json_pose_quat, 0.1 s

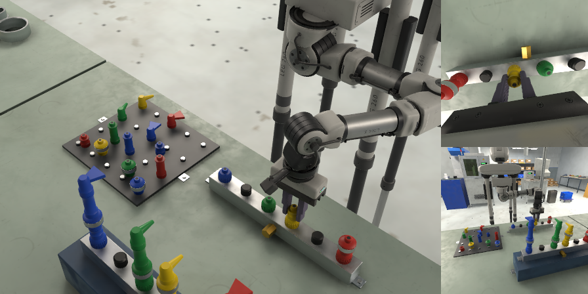R 595 234 75, 1 1 -100, 8 -100 0, 24. Base. Camera 1262 645 966, -54 -51 -67, -69 73 0
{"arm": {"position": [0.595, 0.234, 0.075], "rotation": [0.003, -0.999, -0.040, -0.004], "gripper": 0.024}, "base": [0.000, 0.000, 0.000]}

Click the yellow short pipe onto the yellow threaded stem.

{"arm": {"position": [0.594, 0.232, 0.057], "rotation": [0.003, -0.999, -0.038, 0.003], "gripper": 0.001}}
